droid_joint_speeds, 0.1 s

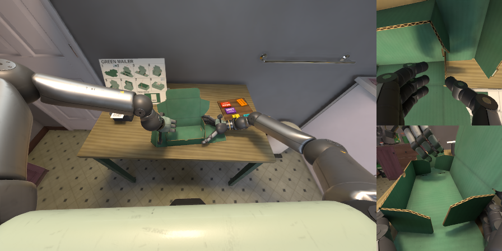R joints 47 42 -70 70 -41 47 115, 554 -95 838, 2 96 -26, 100 -2 0, 126, tips 0 -87 138, 23 90 136, 0 79 143, -23 75 146. L joints 99 31 -120 118 -52 -35 69, 552 103 888, 52 -10 -85, 18 98 -1, 25, tips 0 19 143, 23 -27 146, 0 -24 145, -23 -25 146. Torso joints 741. Base. Camera 129 -4 1459, 59 -2 -80, -3 -100 0

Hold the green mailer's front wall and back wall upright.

[0.00, 0.01, 0.01, 0.01, 0.00, 0.00, 0.00, 0.00, 0.000, 0.026, 0.004, 0.000, -0.023, 0.001, 0.000, -0.027, 0.000, 0.000, -0.025, 0.005, 0.06, 0.88, 0.09, -0.13, 0.57, 1.26, -0.75, 0.71, 0.000, 0.000, 0.000, 0.000, 0.017, 0.005, 0.000, 0.000, 0.000, 0.000, 0.011, 0.000, -0.005, 0.000, 0.000, 0.00]
